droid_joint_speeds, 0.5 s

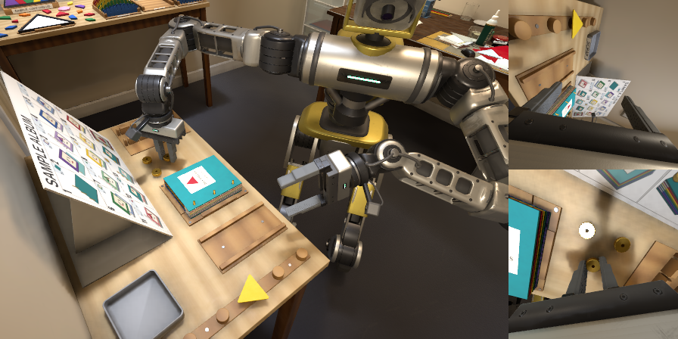R joints 99 105 -104 120 -95 87 -166, 277 -457 21, -1 0 -100, 3 -100 0, 23. L joints 63 30 -78 127 17 -48 151, 413 -93 138, 56 -78 -29, 25 -17 95, 110. Torso joints 289. Base. Camera 796 -59 582, -69 -19 -70, -30 95 4

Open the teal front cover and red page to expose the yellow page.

[-0.02, 0.00, -0.02, 0.00, -0.03, -0.04, 0.01, 0.63, 0.00, 0.00, 0.00, 0.00, 0.00, 0.00, 0.00, 0.00, 0.000, 0.000, 0.000, 0.000]
